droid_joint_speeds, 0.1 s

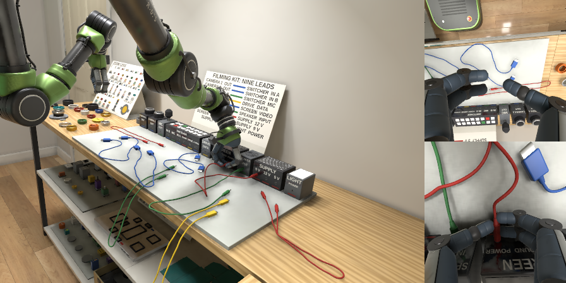R joints -25 42 35 -36 -93 -64, 631 -37 22, 0 0 -100, -4 100 0, 3, tips 0 -9 129, 12 10 130, -12 11 130. L joints 16 -3 138 -38 -109 -137, 371 371 230, 0 0 -100, 18 98 0, 20, tips 0 19 130, 12 -18 131, -12 -18 131. Torso joints 727. Base. Camera -97 -672 447, 68 66 -33, 71 -70 7

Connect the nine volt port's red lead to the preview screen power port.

[-0.01, 0.00, 0.03, 0.00, -0.02, 0.00, 1.00, 0.000, 0.000, 0.000, 0.000, 0.000, 0.000, 0.000, 0.000, 0.000, 0.00, 0.00, 0.00, 0.00, 0.00, 0.00, 0.84, 0.000, 0.000, 0.000, 0.000, 0.000, 0.000, 0.000, 0.000, 0.000, 0.000, 0.000, 0.000, 0.00]
